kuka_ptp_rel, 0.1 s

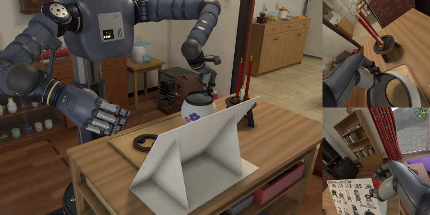R joints 44 56 -22 71 -74 55 -161, 655 -381 326, 18 86 -48, 98 -20 1, 34, tips 15 23 125, 21 71 125, 4 71 125, -12 72 122, -28 74 109. L joints 96 23 -114 94 83 -104 163, 511 176 180, 0 0 -100, 4 -100 0, 0, tips 15 -39 124, 23 -52 125, 6 -51 125, -10 -40 60, -21 -41 54. Torso joints 757. Base. Camera 1157 -755 618, -64 65 -41, 71 70 1

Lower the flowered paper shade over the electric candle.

R: PTP_REL {A1 -0.05, A2 0.05, A3 0.06, A4 0.02, A5 0.06, A6 0.02, A7 -0.03}
R: GRIP(34.1)
L: PTP_REL {A1 0.01, A2 -0.02, A3 0.06, A4 0.06, A5 0.02, A6 -0.08, A7 0.07}
L: SET_ring({ring_x 0.1, ring_y -0.5, ring_z -1.3})
L: SET_little({little_x -0.3, little_y 0.1, little_z -1.0})
